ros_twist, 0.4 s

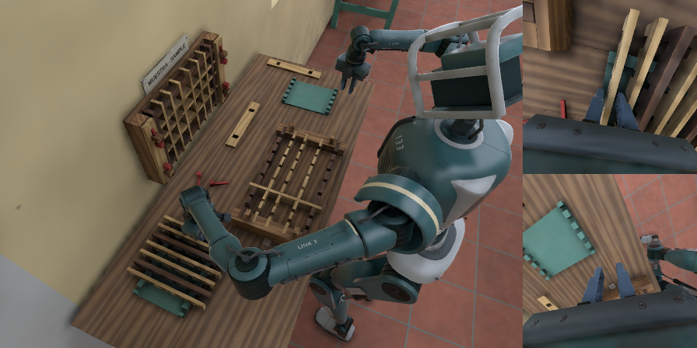R 420 -340 172, 0 0 -100, -100 1 0, 22. L 494 393 37, 0 0 -100, -23 97 0, 22. Base. Camera 59 678 1039, 35 -47 -81, -79 -61 1

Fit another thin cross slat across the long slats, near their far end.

right_twist: {linear: {x: 0.000, y: 0.000, z: 0.000}, angular: {x: 0.00, y: 0.00, z: 0.00}}
right_gripper: {position: 0.022}
left_twist: {linear: {x: 0.000, y: 0.000, z: -0.002}, angular: {x: 0.00, y: 0.00, z: 0.00}}
left_gripper: {position: 0.002}
cmd_vel: {linear: {x: 0.000, y: 0.000}, angular: {z: 0.000}}
